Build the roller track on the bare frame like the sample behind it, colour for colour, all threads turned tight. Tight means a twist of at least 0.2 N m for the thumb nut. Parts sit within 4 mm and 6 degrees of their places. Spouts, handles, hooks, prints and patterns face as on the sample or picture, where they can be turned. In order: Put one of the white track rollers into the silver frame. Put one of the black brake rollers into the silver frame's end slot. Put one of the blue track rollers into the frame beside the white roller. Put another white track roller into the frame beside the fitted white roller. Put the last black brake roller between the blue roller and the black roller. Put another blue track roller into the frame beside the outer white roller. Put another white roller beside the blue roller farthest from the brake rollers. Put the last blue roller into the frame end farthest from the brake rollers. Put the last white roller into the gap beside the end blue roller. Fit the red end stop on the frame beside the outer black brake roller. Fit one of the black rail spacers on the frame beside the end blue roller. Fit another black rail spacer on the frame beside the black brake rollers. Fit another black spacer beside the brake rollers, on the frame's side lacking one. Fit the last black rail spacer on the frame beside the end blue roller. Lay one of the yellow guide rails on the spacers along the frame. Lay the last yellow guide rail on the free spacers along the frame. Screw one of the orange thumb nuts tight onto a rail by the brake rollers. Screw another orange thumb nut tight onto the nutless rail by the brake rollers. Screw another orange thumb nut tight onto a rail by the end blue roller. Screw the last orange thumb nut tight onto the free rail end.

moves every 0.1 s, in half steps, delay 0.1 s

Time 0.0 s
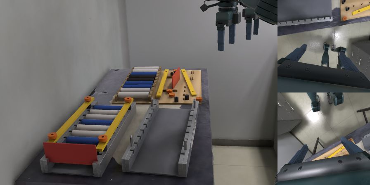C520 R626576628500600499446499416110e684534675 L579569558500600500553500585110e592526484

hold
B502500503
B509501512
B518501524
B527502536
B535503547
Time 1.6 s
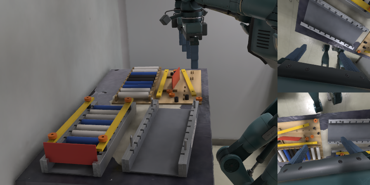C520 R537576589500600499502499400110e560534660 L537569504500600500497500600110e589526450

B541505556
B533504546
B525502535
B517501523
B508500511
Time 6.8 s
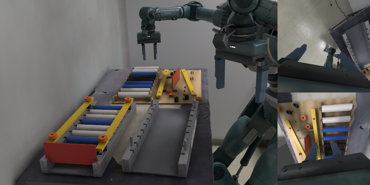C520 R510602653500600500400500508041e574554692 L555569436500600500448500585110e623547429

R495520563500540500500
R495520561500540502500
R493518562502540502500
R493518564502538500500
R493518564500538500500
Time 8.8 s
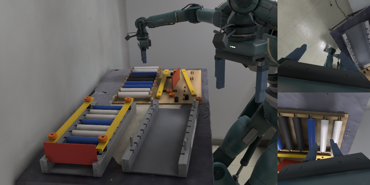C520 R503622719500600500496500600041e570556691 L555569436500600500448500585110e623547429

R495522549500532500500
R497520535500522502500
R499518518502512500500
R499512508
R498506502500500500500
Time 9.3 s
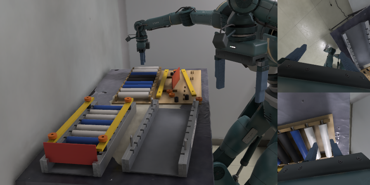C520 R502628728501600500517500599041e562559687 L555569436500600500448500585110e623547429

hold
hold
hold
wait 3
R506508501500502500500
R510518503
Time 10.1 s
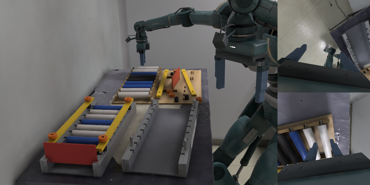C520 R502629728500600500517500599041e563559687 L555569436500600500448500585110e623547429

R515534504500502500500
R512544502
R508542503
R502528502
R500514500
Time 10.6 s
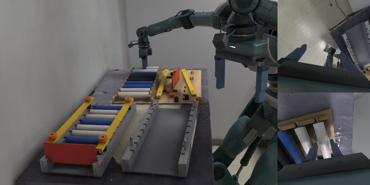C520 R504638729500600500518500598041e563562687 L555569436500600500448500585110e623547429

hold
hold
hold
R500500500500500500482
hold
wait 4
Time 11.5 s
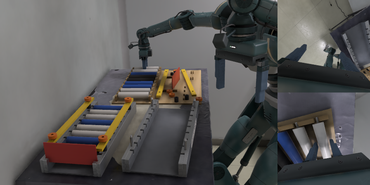C520 R504638729500600500518500598029e563562687 L555569436500600500448500585110e623547429

hold
hold
R500492500500500500493
R500480500
R499458496500500500504
R501434490
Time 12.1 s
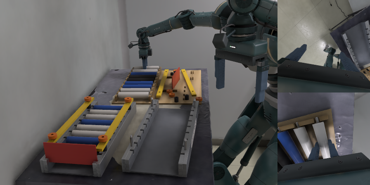C520 R504636729500600500518500598028e564560688 L555569436500600500448500585110e623547429

R501422465
R505426435500502500500
R507444408
R509464394498502500500
R510480385
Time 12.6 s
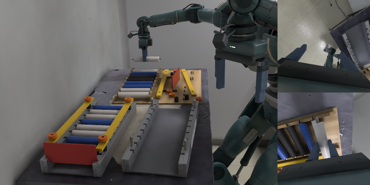C520 R506618711500600501519499598028e579556694 L555569436500600500448500585110e623547429

R509488382
R509494382
R509500382
R509502382498502498500
R509502382
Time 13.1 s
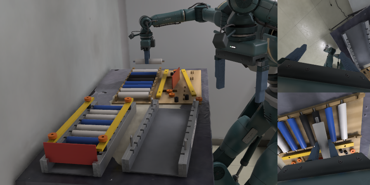C520 R508616684500600501519499598028e582556694 L555569436500600500448500585110e623547429

R509502382
R509502382
R510500383
R510498383498502500500e453490484 Le500500502
R510500383
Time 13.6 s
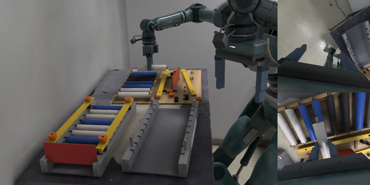C520 R511616653500600500520500598028e573555692 L555569436500600500448500585110e623546429

R508498384
R512502385
R510500385e427492458
R510500385500502500500e422488448
R508498384e421490442
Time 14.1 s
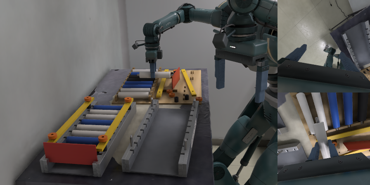C520 R513617623500600500521500598028e555553682 L555569436500600500448500585110e623547429

R510498383e422492432
R510498385e425494426
R510500385e427494415
R508500386498502500500e435494412
R508500386
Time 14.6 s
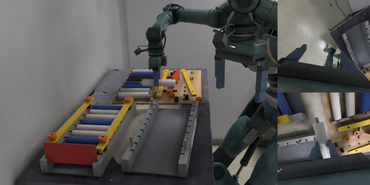C520 R516616593500600500522500598028e535551661 L555569436500600500448500585110e623547429

R508498386
R510498383
R510504385500502500500
R510506385
R510512385
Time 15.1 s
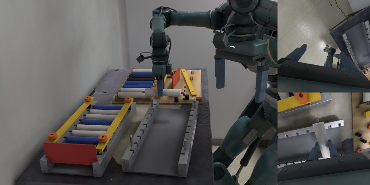C520 R518617562501600500523499597028e524552633 L555569436500600500448500585110e623547429

R509520394e489508394
R507532408 Le502496500
R503536435
R501532467
R499524492
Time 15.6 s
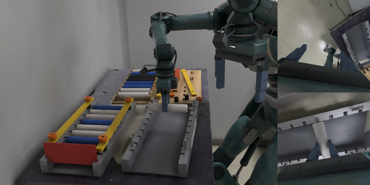C520 R520624539501600500523499597028e523555612 L555569436500600500448500585110e623546429

R498512500
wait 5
R500500500
hold
hold
R500500500500502500500
R500502502
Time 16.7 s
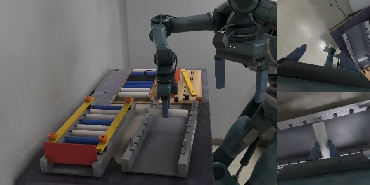C520 R520626539501600500524500597028e523556612 L555569436500600500448500585110e623547429

R502504502500502500500
R503506504498502500500
R500506502
R498508502
R500510500
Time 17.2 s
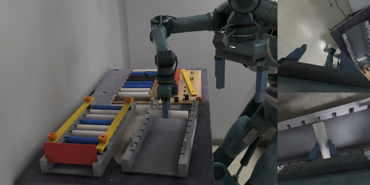C520 R520628540500600499525501597028e522557613 L555569436500600500448500585110e623546429

R500510500
R500510500
R500510500
R500510500
R500510500
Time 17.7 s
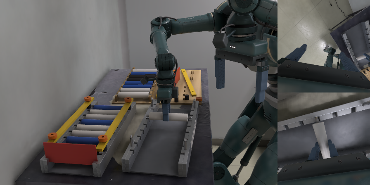C520 R520631539500600499525501597028e523559613 L555569436500600500448500585110e623547429

R500510500
R500510500
R500510500
R500510500
R502510500
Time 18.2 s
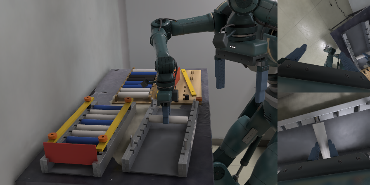C520 R520634540500600499525501597028e523560613 L555569436500600500448500585110e623547429

R502510500
R500510500
R500510500
R500508500
R500504500
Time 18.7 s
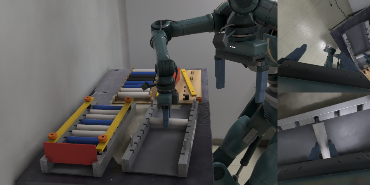C520 R520636539501600499525501597028e523562612 L555569436500600500448500585110e623546429

R500502500500502500510
R500502500500502500508
hold
hold
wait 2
R500488500
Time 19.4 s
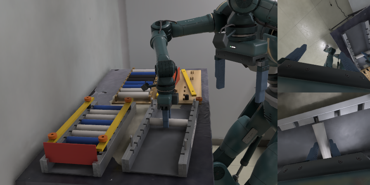C520 R520637539501600499526501597036e523562612 L555569436500600500448500585110e623547429

R498472502
R497448508
R497430521502498500505
R491430552
R487444583
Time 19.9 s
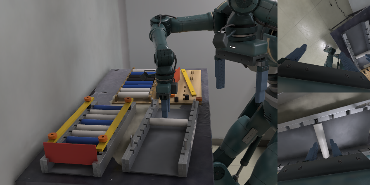C520 R519623544500600500525500597041e522555619 L555569436500600500448500585110e623546429

R485462605
R483476609500498500500
R483488611
R481494612500498498500
R481498612
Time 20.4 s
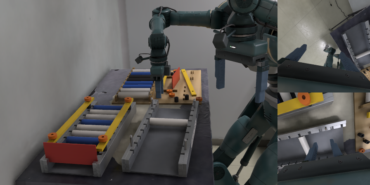C520 R515617573500600499524501597041e527551647 L555569436500600501448500585110e623547429

R483500611502498500500
R484502613
R482500614502498500500
R481500612500498500500
R483500611500498500500
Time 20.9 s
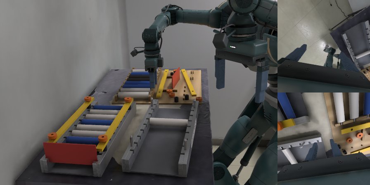C520 R510617605500600499522501598041e542552670 L555569436500600500448500585110e623547429

R483502611
R481502612502498500500e564498556
R481500612
R481498612500498500500
R481500612500498500500
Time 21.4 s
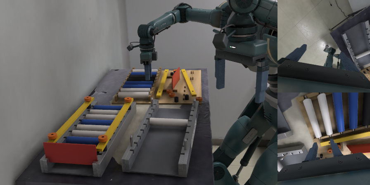C520 R506617632500600499520501598041e559553685 L555569436500600500448500585110e623547429

R482502614
R482502614502498500500
R483500611
R483502611
R481506612500498502500
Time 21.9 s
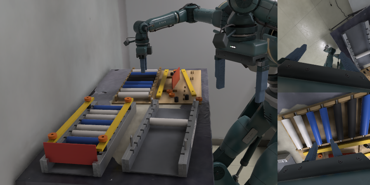C520 R501617661500600499519501598041e570555691 L555569436500600500448500585110e623547429

R481514612
R483520607502498500500
R485532595502498500500
R486540575
R492538544
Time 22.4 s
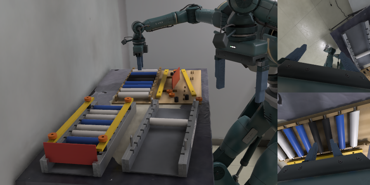C520 R497624687500600499518501598041e571556691 L555569436500600500448500585110e623547429

R497530519
R501518504
hold
hold
hold
hold
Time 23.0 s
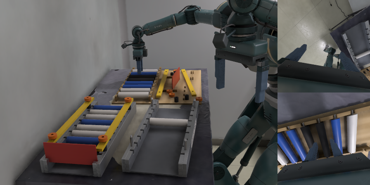C520 R497628690500600500518500598041e570557691 L555569436500600500448500585110e623547429

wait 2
R500508500e498496500
R502520498e496496501
R504534497
R504544497
R502540500
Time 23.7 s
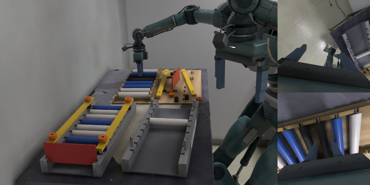C520 R497636689500600500518500598041e569557690 L555569436500600500448500585110e623547429

R500528500
R500512500
hold
R500500500
hold
R500500500500500500482
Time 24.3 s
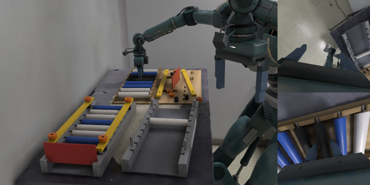C520 R497638689500600500518500598041e568558690 L555569436500600500448500585110e623547429

hold
hold
hold
R500498500
R500488500
R500470500500500500492
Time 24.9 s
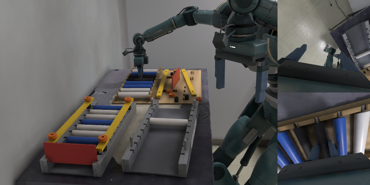C520 R497638689500600500518500598029e568558690 L555569436500600500448500585110e623547429

R501444494
R504424483
R513436450
R522460416500502500500
R530484395
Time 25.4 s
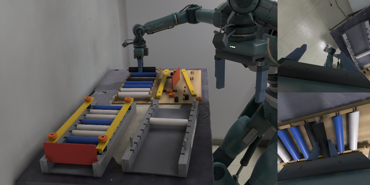C520 R500624679499600500518500598029e573556692 L555569436500600500448500585110e623547429

R531494391500502498500
R533500388498502498500
R530500387
R531498389498502500500e474494490 Le500502500
R531498389e464494485
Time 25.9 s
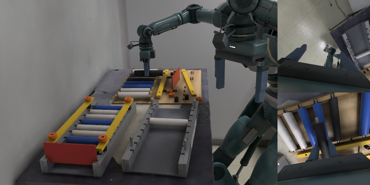C520 R507623653500600500520500598029e570556691 L555569436500600500448500585110e623547429

R531498389500502500500e457496480
R533500388500502498500e448498473
R533500388e443492468
R531500389498502500500
R531498389498504500500
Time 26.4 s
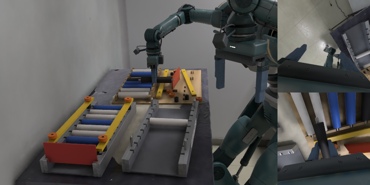C520 R516623624500600500521500598029e556554683 L555569436500600500448500585110e623547429

R531498389
R531498389
R531498389500502500500e427498426
R531498389e427496413
R531500391500502500500e434496406
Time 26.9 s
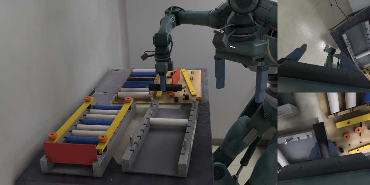C520 R524623595500600500523500597029e537554665 L555569436500600500448500585110e623547429

R528506401
R525514418500502500500
R513518448
R505522479
R502516498
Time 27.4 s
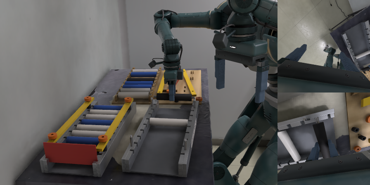C520 R529626574500600500525500597029e528557648 L555569436500600500448500585110e623547429

R500508500
hold
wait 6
R500500500
R498504500
R498510500
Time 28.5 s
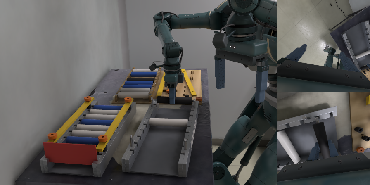C520 R529628574500600500525500597029e528558647 L555569436500600500448500585110e623547429

R498512500498502498500
R498510500
R498508500
R498508500
R500510500
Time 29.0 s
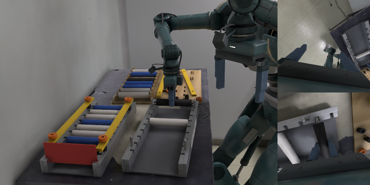C520 R529631574501600499526501597029e528559648 L555569436500600500448500585110e623547429

R500510500
R500508500
R500508500
R500508500
R500508500
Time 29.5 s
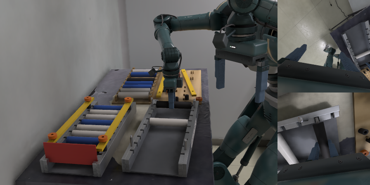C520 R529634574501600499526501597029e528561647 L555569436500600500448500585110e623547429

R500508500
R502508500
R500508500
R500506500
hold
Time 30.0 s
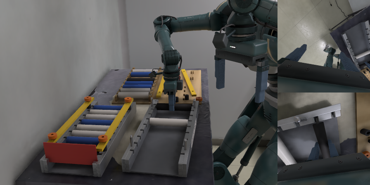C520 R529636574501600499526501597029e528562647 L555569436500600500448500585110e623547429

R502502500500500500510
R502502500500500500508
hold
hold
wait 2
R498488500
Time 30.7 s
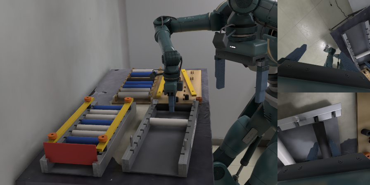C520 R529637574500600499526501597037e528562647 L555569436500600500448500585110e623547429

R498472502
R496448513e505466518
R494432527500498500505e511454533
R486436559
R478454588
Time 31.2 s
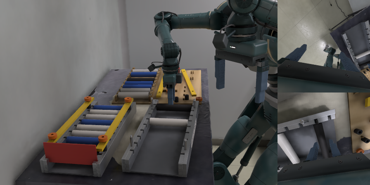C520 R528625578500600499525501597042e531554655 L555569436500600500448500585110e623547429

R474472605
R475484611500498500500
R475492611
R473496611502496500500
R473498611
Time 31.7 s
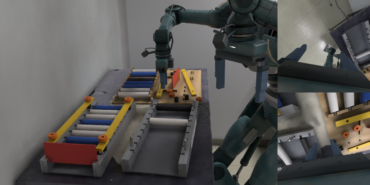C520 R521619609500600499523501597042e549553678 L555569436500600501448500585110e623547429

R474500613
R474502613500498500500
R473502611
R473502611502498500500
R473500611502498500500
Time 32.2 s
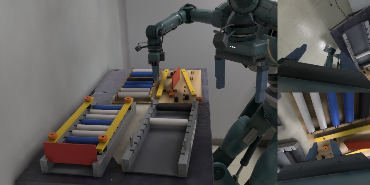C520 R514619635500600499522501598042e568555690 L555569436500600500448500585110e623547429

R473500611
R473500611500496500500
R473502611
R474502613
R474504613502498502500
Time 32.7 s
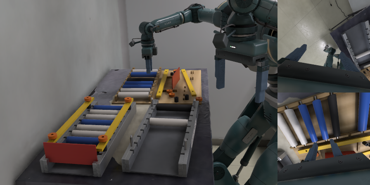C520 R507620665501600499520501598042e577556693 L555569436500600500448500585110e623547429

R471504611
R471508611502498500500
R475514607502498500500
R477522596502496500500
R479530582e470498490
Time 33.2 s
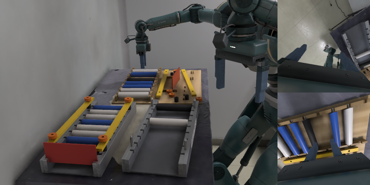C520 R501622694501600499518501598042e574556692 L555569436500600500448500585110e623547429

R485530551e477498491
R493526521e488500498
R499516504e496502499
R498506500
hold
